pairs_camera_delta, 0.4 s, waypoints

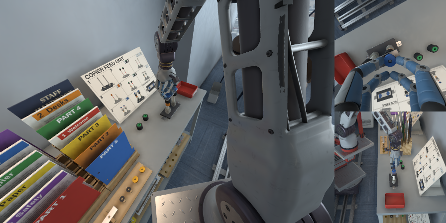R -7 -101 666, -1 67 74, -81 43 -40, 21, tips 19 -19 147, 18 19 147, -18 6 143, -18 -9 143. Head -9 47. Camera 574, 0 -68 -73

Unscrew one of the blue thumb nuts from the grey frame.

position x=-6 y=+11 z=-10 rotation rx=+0.4 ry=-36.1 rz=-39.7 grip=-2 thumb thumb_x=+0 thumb_y=+0 thumb_z=-1 index index_x=+0 index_y=+1 index_z=+0 middle middle_x=+0 middle_y=+0 middle_z=+0 ring ring_x=+0 ring_y=+1 ring_z=+0 | head pan=-0.2 tilt=+0.0
